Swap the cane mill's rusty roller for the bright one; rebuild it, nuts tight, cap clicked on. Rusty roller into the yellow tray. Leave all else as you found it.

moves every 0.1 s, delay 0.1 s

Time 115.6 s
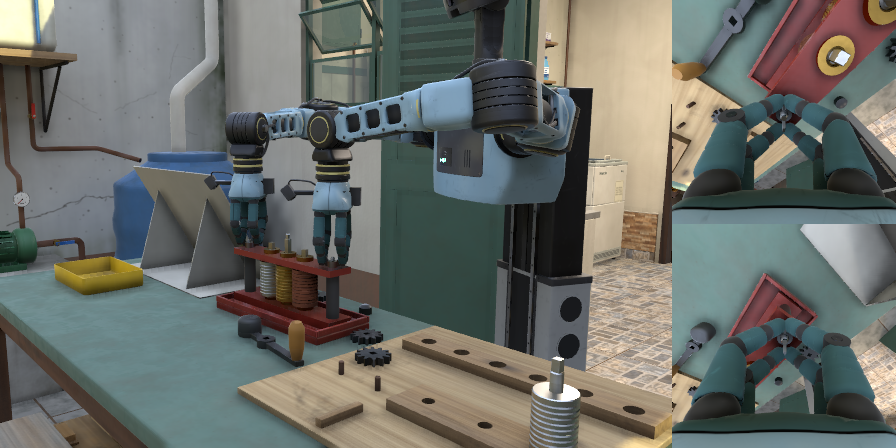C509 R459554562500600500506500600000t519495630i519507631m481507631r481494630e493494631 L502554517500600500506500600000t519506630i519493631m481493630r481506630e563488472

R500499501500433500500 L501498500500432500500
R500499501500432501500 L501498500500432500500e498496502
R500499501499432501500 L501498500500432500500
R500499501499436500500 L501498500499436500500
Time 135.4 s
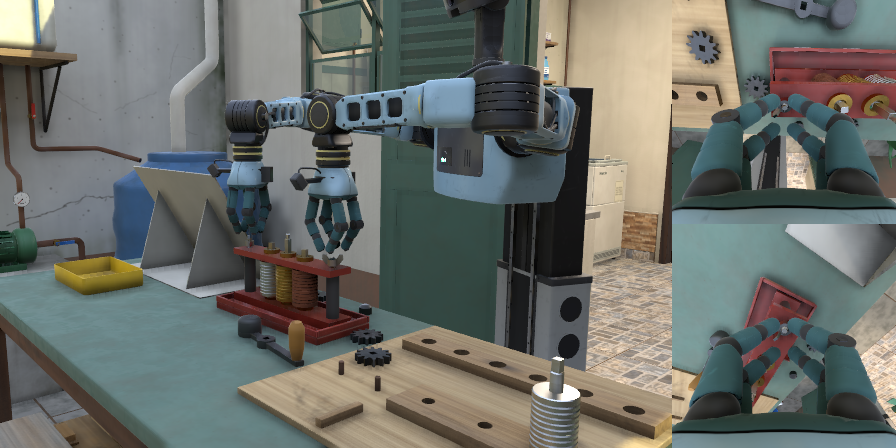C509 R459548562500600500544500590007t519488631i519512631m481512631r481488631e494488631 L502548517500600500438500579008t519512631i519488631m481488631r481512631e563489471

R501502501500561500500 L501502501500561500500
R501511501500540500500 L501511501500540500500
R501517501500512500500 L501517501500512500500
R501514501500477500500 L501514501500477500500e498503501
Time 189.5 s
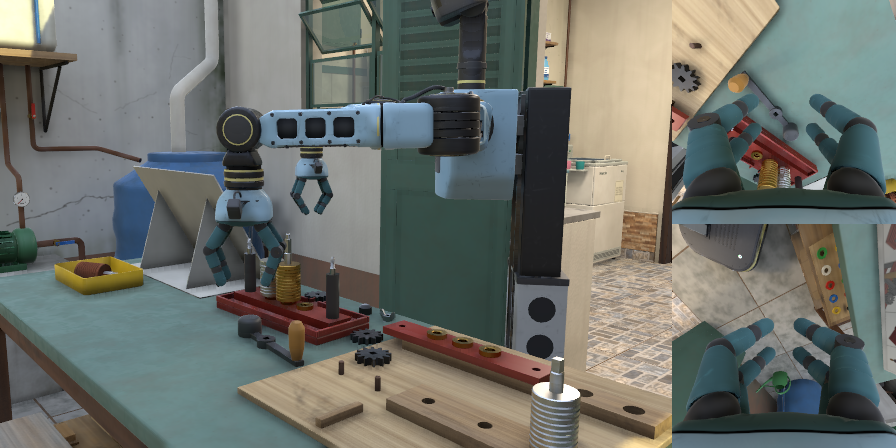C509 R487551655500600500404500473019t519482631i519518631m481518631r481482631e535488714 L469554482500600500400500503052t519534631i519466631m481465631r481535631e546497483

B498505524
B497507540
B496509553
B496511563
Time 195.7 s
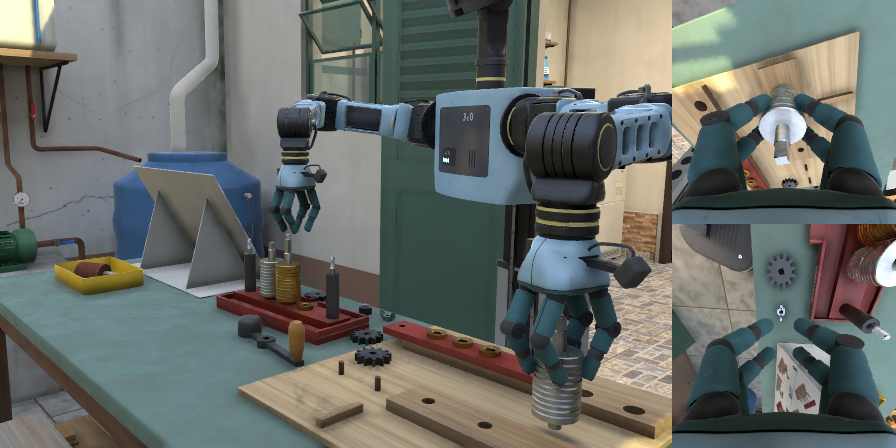C509 R481551584500600500430500429019t519482631i519518631m481518631r481482631e495488660 L560555401500600500410500457022t520517629i519479630m481476631r481522630e608497462

L467446529500497500500
L460459537500497500500e486488500
L457469544500497500500
L456476547500497500500
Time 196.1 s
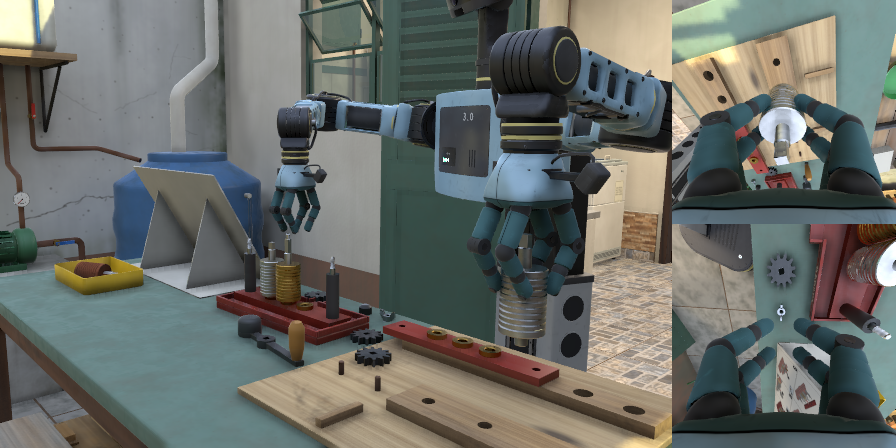C509 R481551584500600500430500429019t519482631i519518631m481518631r481482631e495488660 L551536409500600500411500455022t520517629i519479630m481476631r481522630e605493462

L457482551500497500500
L458486553500497500500
L459489555501496500500
L461491556501496500500
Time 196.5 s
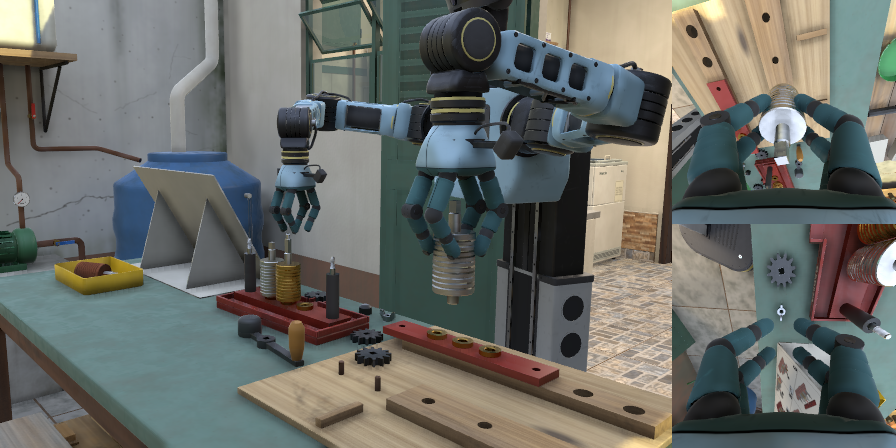C509 R481551584500600500430500429019t519482631i519518631m481518631r481482631e495488660 L535530425501600499413500451022t520517629i519479630m481476631r481522630e601491462

L462493558501496501500
L464494559500496501500e478494503
L466496560500496501500e477492504
L467497561500496500500
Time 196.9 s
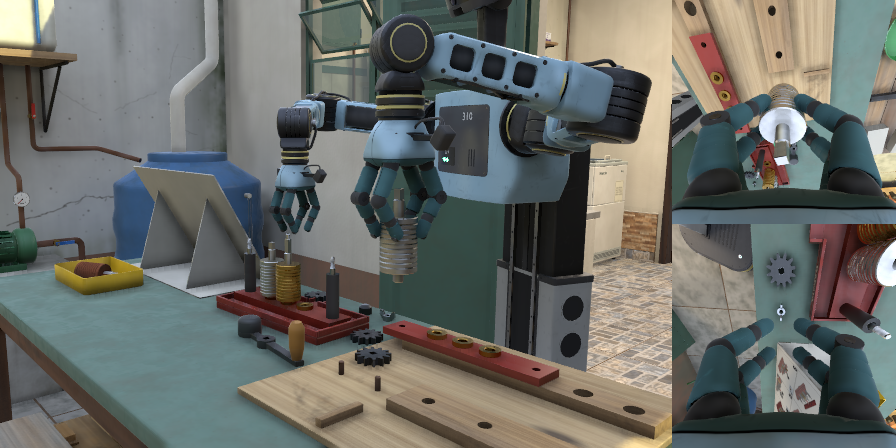C509 R481551584500600500430500429019t519482631i519518631m481518631r481482631e495488660 L521529444500600499415500447022t520517629i519479630m481476631r481522630e595490463

L468499562501496500500t499469482m501549464
L470501563501496500500
L472503563501496501500
L474504564501496501500
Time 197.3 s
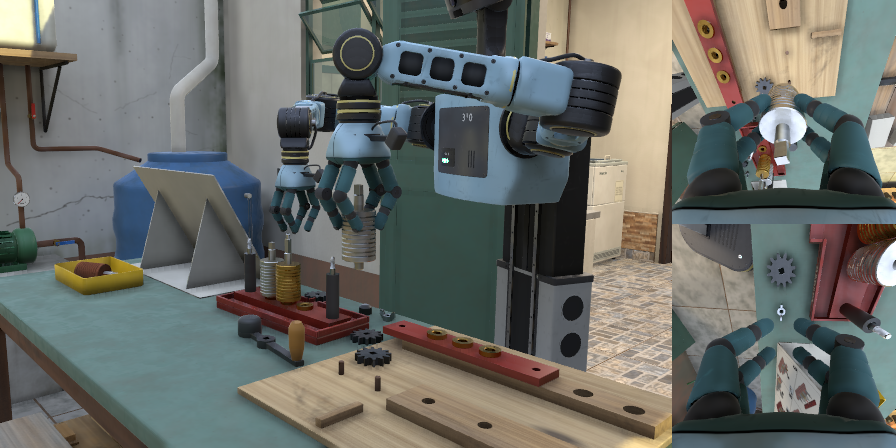C509 R481551584500600500430500429019t519482631i519518631m481518631r481482631e495488660 L510530465501600499418500443022t520517629i519479630m481477630r481522630e585488465

L476505564501496501500
L477507564500496500500
L479509564500496500500
L480512565500496500500
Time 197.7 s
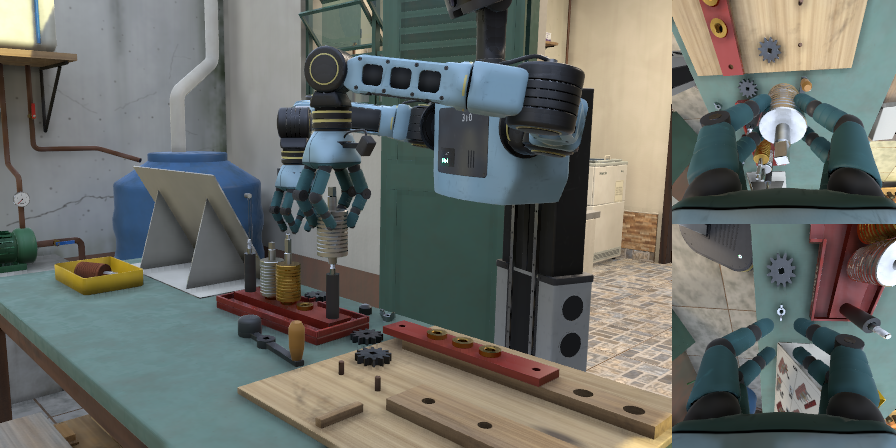C509 R481551584500600500430500429019t519482631i519518631m481518631r481482631e495488660 L501533487501600499421500438022t520517629i519479630m481477630r481522630e574488468

L483514564501496501500e465502520
L484517563501496501500e466502522
L487522561e468504523
L489527558501497501500t498470483i501547464m501549464r501452464e469508524
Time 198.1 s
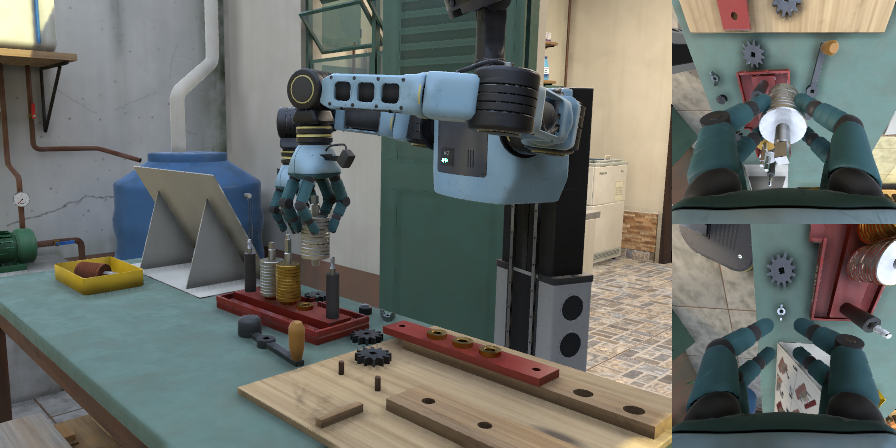C509 R481551584500600500430500429019t519482631i519518631m481518631r481482631e495488660 L494539509501600499424500435022t520517629i519479630m481477630r481522630e562489475

L492531549
L495533538501498500500
L498530524
L501524514500499500500
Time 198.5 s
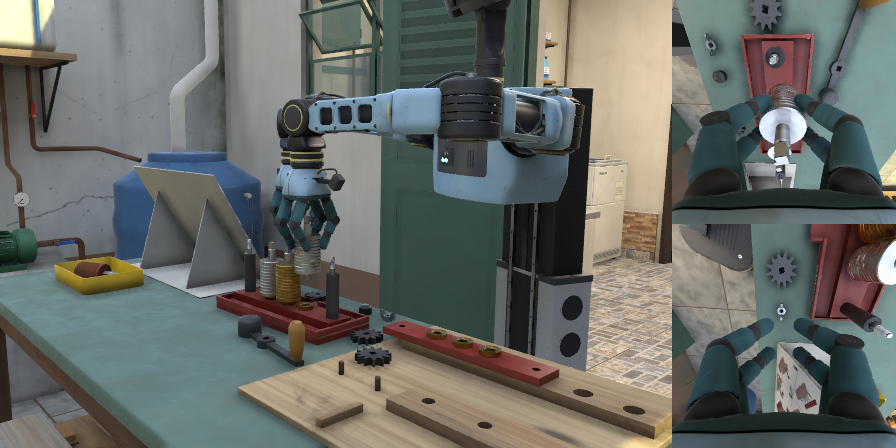C509 R481551584500600500430500429019t519482631i519518631m481518631r481482631e495488660 L490551527501600500426500432022t520517629i519479630m481477631r481522630e553492483

L502514506i501547463m501549463r501452463
Li501547463m501549463r501452463
Li501547463m501549463r501452463
Li501547463m501549463r501452463
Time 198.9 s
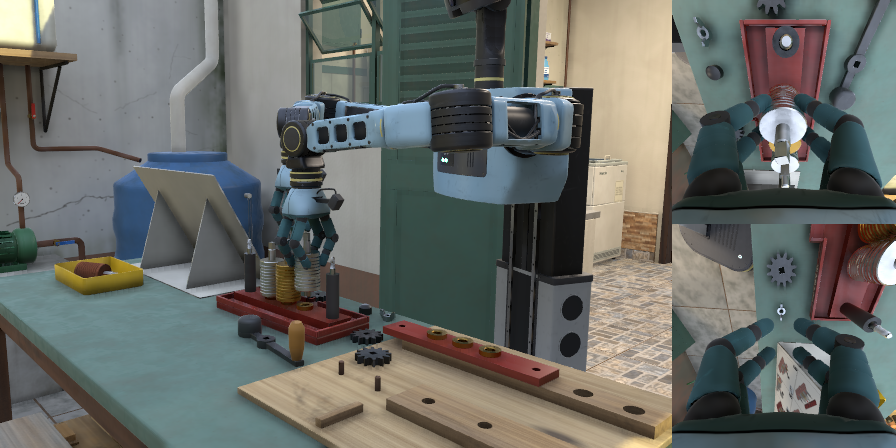C509 R481551584500600500430500429019t519482631i519518631m481518631r481482631e495488660 L490558530501600499427500432022t520517629i519480630m481477630r481522630e551495484

Li501547463m501549463r501452463
Li501547463m501549463r501452463
Li501547463m501549463r501452463
Li501547463m501549463r501452463
L502496499i501547463m501549463r501452463
Li501547463m501549463r501452463
Lt498470484i501547464m501549463r501452463
Li501547464m501549463r501452463
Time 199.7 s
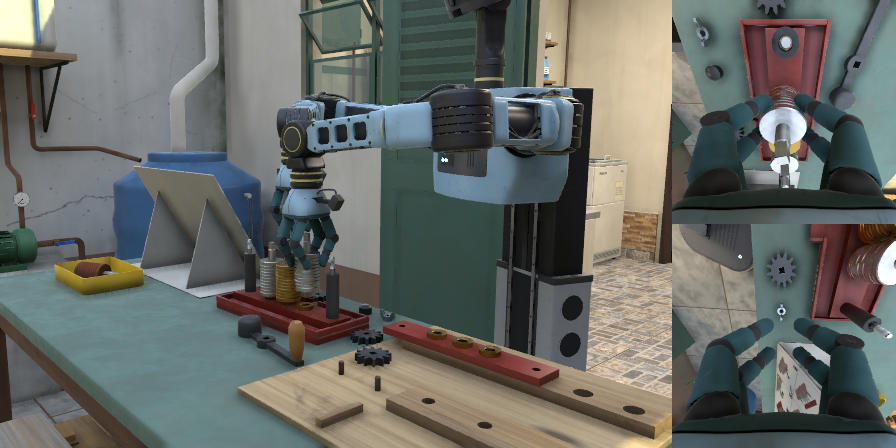C509 R481551584500600500430500429019t519482631i519518631m481518631r481482631e495488660 L490558530501600500427500432022t520517629i519480630m481477630r481522630e551496484

Li501547464m501549463r501452463
Li501547463m501549463r501452463
L500500501501500501500i502547463m502549463r502452463
L499507501i502547464m502549463r502452464
L498511501502500501500i502547464m502549463r502452464
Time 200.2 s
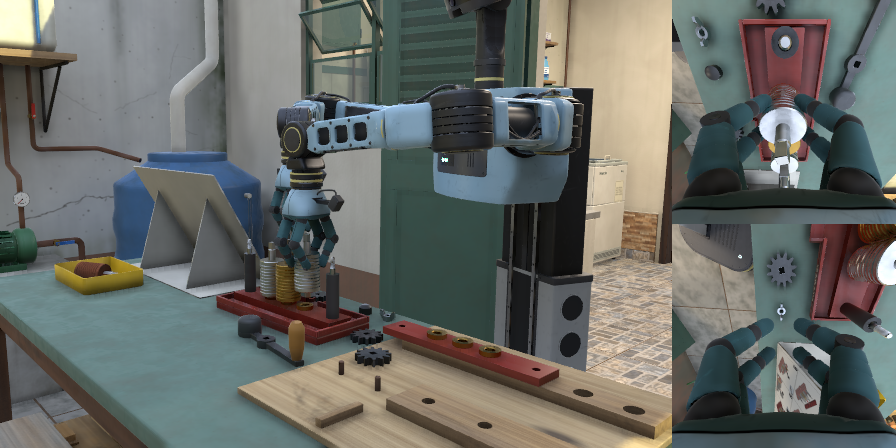C509 R481551584500600500430500429019t519482631i519518631m481518631r481482631e495488660 L490559530500600500427500432022t520518630i519480630m481477630r481522630e551496484

L499512501i502547464m502549463r502452464
L500510501i502547464m502549463r502452464
L502510501i502547464m502549463r502452464
L502507500i502547464m502549463r502452463
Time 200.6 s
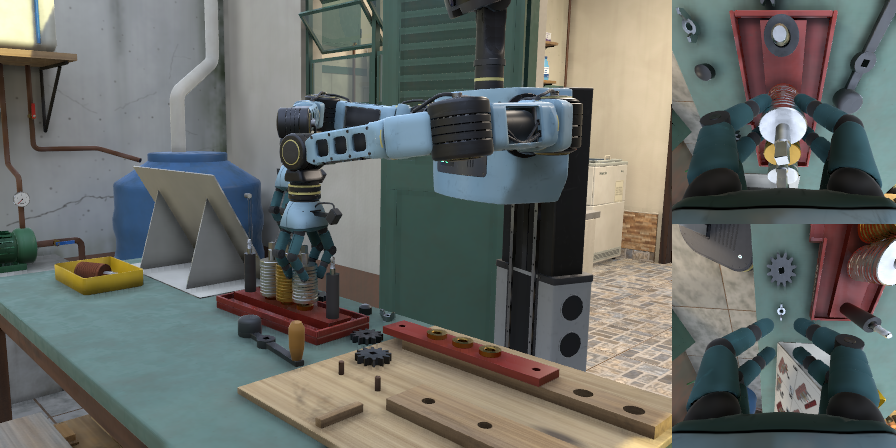C509 R481551584500600500430500429019t519482631i519518631m481518631r481482631e495488660 L489564530500600502427501432022t520518630i519480630m481477630r481522630e551498484

Li502547464m502549463r502452463
L502499500i502547463m502549463r502452463
Li502547464m502549463r502452463
Li502547464m502549463r502452463
Li502547464m502549463r502452463
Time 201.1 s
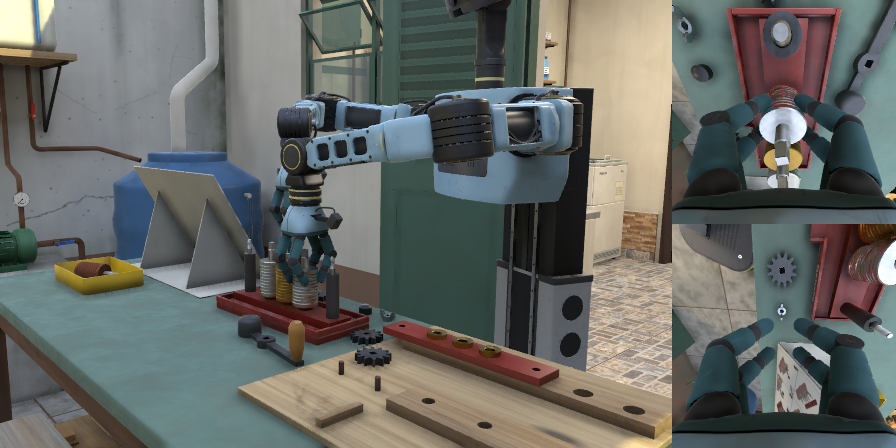C509 R481551584500600500430500429019t519482631i519518631m481518631r481482631e495488660 L489566530500600502427501432022t520518630i519480630m481477630r481522630e551499485

R501505501 L502502500t499484493i501528486m501530486r501471486
R501515502 L501501500t500501500i500501500m500501500r500501500
R500528504500501500500 Lt500502500i500498500m500498500r500502500
R499540506 Lt500503500i500496500m500496500r500503500
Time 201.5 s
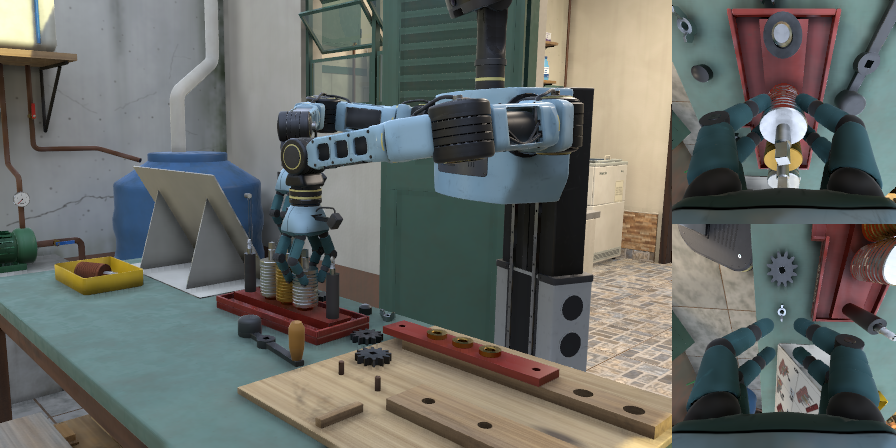C509 R481554585500600500430500429019t519482631i519518631m481518631r481482631e494489660 L489566530499600501427501432026t520520630i519478631m481475631r481524631e551499485

R498546507500502500500 L501494500t499511501i500490500m500490500r500509500
R498546507 L501481500t499522501i500480500m500481500r500518500
R499540506500502501500 L503464499t499517501i500484500m500486500r500514500
R500532505 L505449498i500491500m500494500r500508500
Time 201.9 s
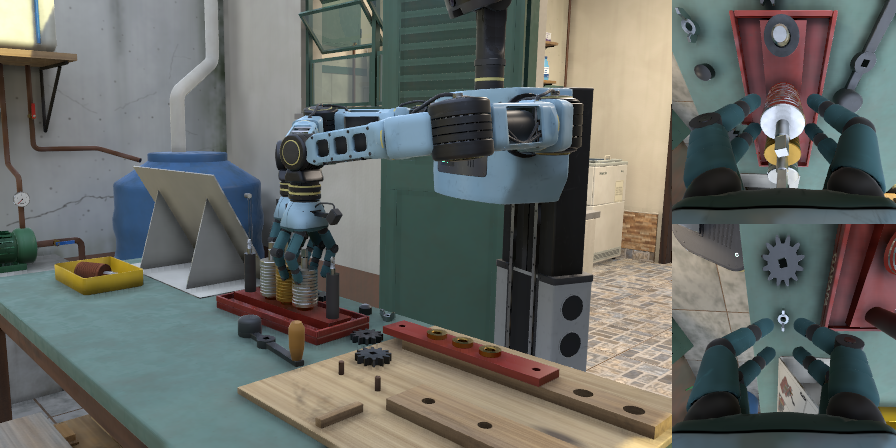C509 R480570587501600500428501430019t519482631i519518631m481518631r481482631e494496660 L489562530500600502427501432055t519536631i519465631m481462631r481536631e551499484

R501521503 L511441493t500502500r500502500
R501511502 L519441485m500502500
L530450475
L541464466499501499500m500501500
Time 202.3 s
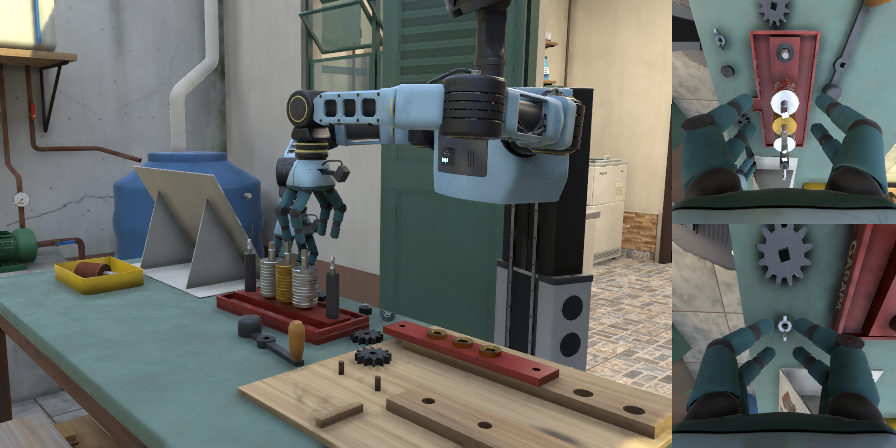C509 R480578588500600500428500431019t519482631i519518631m481518631r481482631e494500660 L494541525499600502427500432065t519540631i519460631m481460631r481540631e557489479

L548480460e547492469
L552494457
L552505456
L552513457
